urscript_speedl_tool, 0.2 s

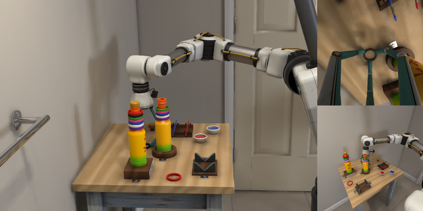R -81 624 1514, 0 100 0, 42 0 -91, 41, tips 0 -26 199, 23 13 199, -25 14 199. Camera 636, -1 30 95, 100 5 0

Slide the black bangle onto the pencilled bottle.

speedl(in_tool([0.000, -0.001, -0.028, 0.00, 0.00, 0.00]), a=5)
rq_move(218)
set_thumb([0.000, 0.011, 0.000])
set_index([-0.008, -0.001, 0.000])
set_middle([0.007, -0.006, -0.005])
